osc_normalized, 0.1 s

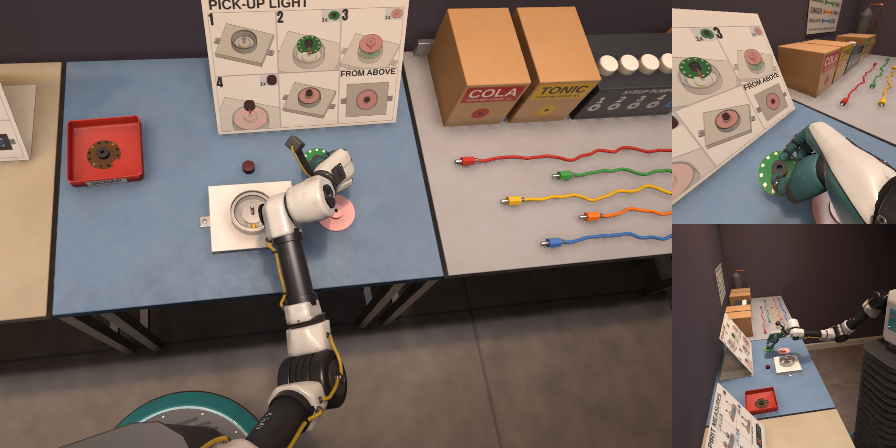R 565 -535 71, 57 12 -81, 21 -98 1, 10, tips 15 29 124, 16 64 125, 6 44 65, -10 42 58, -22 41 53. Base. Camera 82 -281 1075, 31 -22 -92, -32 -94 12

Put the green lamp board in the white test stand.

[-0.029, 0.066, 0.010, -0.001, -0.002, -0.116, 1.00, -0.001, 0.007, -0.006, 0.000, -0.007, -0.006, 0.000, 0.000, 0.000, 0.000, 0.000, 0.000, 0.000, 0.000, 0.000, 0.000, 0.000, 0.000]
